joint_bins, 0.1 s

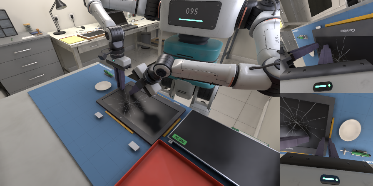R joints 111 54 -125 124 -90 68 -104, 365 -233 29, 0 0 -100, -16 -99 0, 15. L joints 71 16 -88 97 -92 50 -115, 379 -150 32, -10 -65 -75, 13 74 -66, 0. Torso joints 355. Base. Camera 801 195 443, -65 -46 -61, -56 83 -2

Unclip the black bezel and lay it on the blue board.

129 128 129 128 129 129 128 0 128 128 128 128 128 128 128 0 128 128 128 128
